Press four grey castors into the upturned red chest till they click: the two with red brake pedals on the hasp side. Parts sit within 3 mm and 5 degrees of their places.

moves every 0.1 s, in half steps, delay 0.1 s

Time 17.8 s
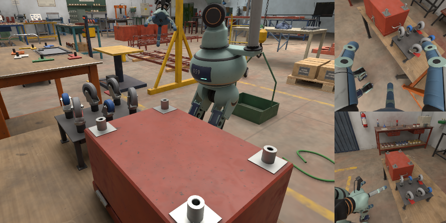C525 R490525538495564423407526527142t500418647i571541647m429541647e538413564

hold
B501501500
B504505500
B507510500
B511515500
B515520500
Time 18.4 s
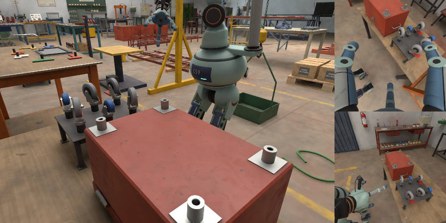C525 R490525536495563423407526527142t500418647i571541647m429541647e538413561

B518524499
B520527499
B523530500
B525533500
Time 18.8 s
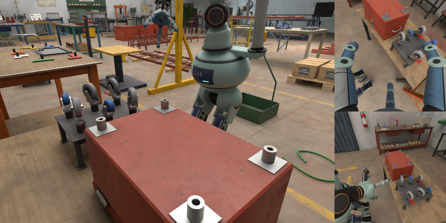C525 R491525523495563423407526528142t500418647i571541647m429541647e539413549

B526535499
B526536499
B527536500
B528536500
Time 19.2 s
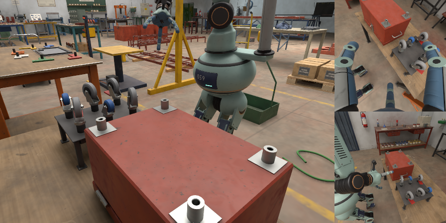C525 R492525504495563423408526528142t500418647i571541647m429541647e540413530

B527536499
B526535499
B524533500
B522530500
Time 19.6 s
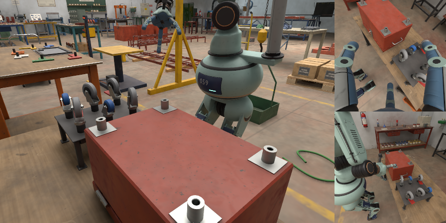C525 R493525484495564423408526528142t500418647i571541647m429541647e541413510

B520526499
B517522499
B513517500
B510513500
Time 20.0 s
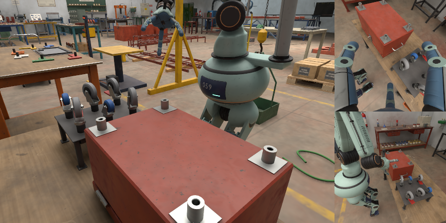C525 R494525469494564423408526528142t500418647i571541647m429541647e542413495

B506509500
B503504500
hold
hold
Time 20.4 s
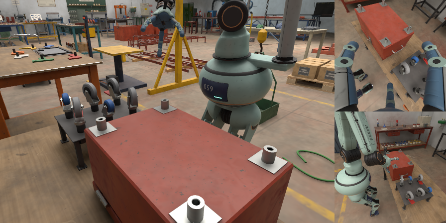C525 R494525464494564423408526528142t500418647i571541647m429541647e542413490

hold
hold
R488510502512492505500t500503500i497498500m503498500
R472518508524484510500t500512500i490494500m510494500
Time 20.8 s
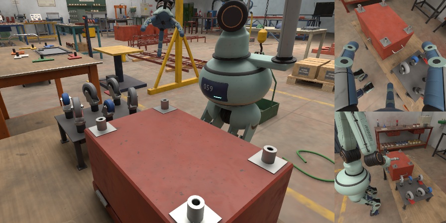C525 R494525465494563423408526528142t500418647i571541647m429541647e542413491

R466522509527480513500i490494500m510494500
R465522507529480512500t500510499i491495499m509495499
R467522506529480512500t500507499i491495499m509495499
R468522508528480514500t500505500i490495500m510495500
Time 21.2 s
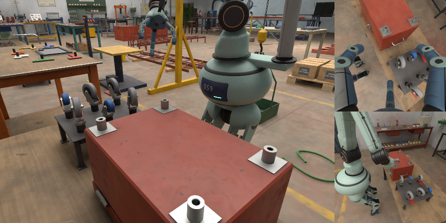C525 R487530467499577436403514518122t500431647i560534647m440534647e540414489

R466522509528480514500t500505500i489494500m511494500
R468522508529480512500t500506500i489494500m511494500
R468522508529480512500t500508500i490494500m510494500
R467522506528480514500t500509500i490494500m510494500
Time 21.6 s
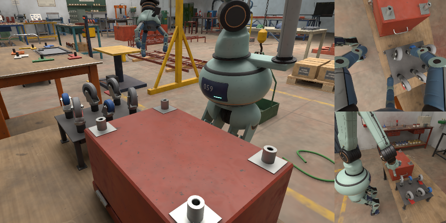C525 R480535469500589454400502504098t500438646i547528647m453528647e538415487

R469522505528482514500t500509500i490494500m510494500
R468524508529482512500t500509500i490494500m510494500
R469524510529480512500t500508500i496497500m504497500
R468524508530480513500t500512500i496498500m504498500
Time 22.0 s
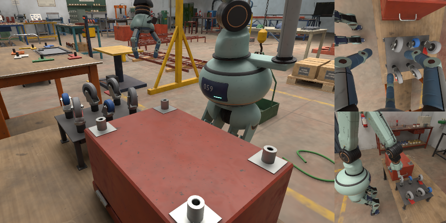C525 R473540471496596474401493488073t500449646i536521647m464521647e534416485

R470524507530480513500t500512500
R470522507527480513500t500507499i488493497m512493497
R471524509527482513500t500503500i499499500m501499500
R469524510530482513500t500509498i490494497m510494497
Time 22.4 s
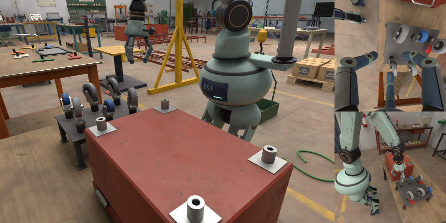C525 R466545474490599494405488471056t500462646i531518646m469518646e530418481

R468524508530480513500t500501500i505503501m495503501
R468524508527480513500t500499501
R471524509527480513500
R469524510530480513500
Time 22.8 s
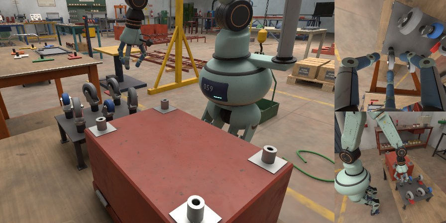C525 R458551476480597512412488454052t500465646i529517646m471517646e524422477

R469524510530480513500
R469526510530480513500
R469524510530480513500
R469524510528480514500
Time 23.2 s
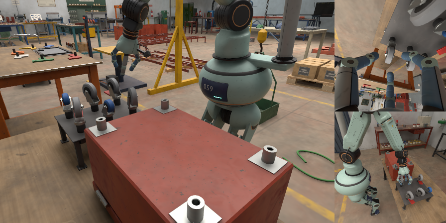C525 R451556479468590529422492438057t500463647i532518646m468518646e517427472

R470524512528480514500
R471522509527482513500
R480514506518488508500
hold
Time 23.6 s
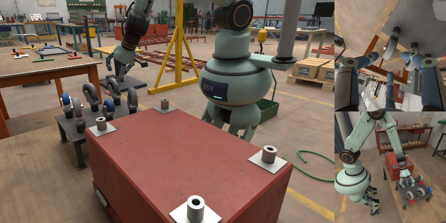C525 R444561481455580540432499426058t500463647i532518646m468518646e510434467

hold
R501498502501500502500
hold
hold
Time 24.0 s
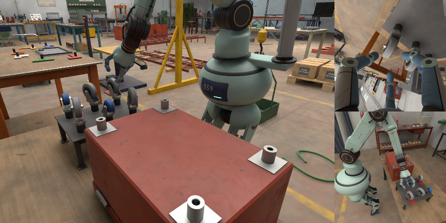C525 R443562481453577542434500425058t500463647i532518646m468518646e509435466

R489520506
R480538513
R475546518
R475542518t500507499i495497500m505497500
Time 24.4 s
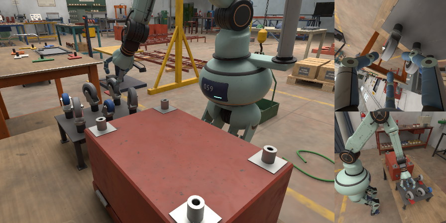C525 R441566482453577542434500425058t500463647i532518646m468518646e505438466

R482532517t500513499i490494500m510494500
R486522512t500512500i490494500m510494500
R492512506t500511500i490494500m510494500
R496504502t500498500i490495500m510494500
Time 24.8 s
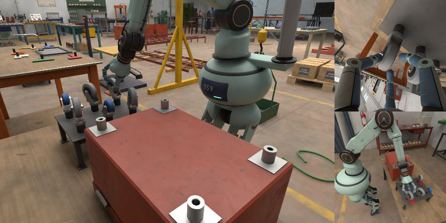C525 R437573486453577542434500425039t500473646i524514646m476514646e499444466

Rt500507496i491495495m510494495
Rt500521489i478487485m522486485
Rt500533482i469481474m531481473
Rt500532482i474482479m527481477
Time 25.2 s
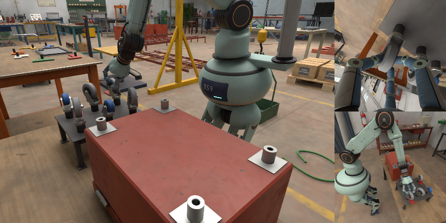C525 R436574486453577542434500425023t500475646i513510643m486511644e499445466

R500496500t500534480i481481484m518480484
R500486500t500535480i483480485m515480486
R502470499t500535479i483480484m514479485
R502452499t500533480i483479483m515478484
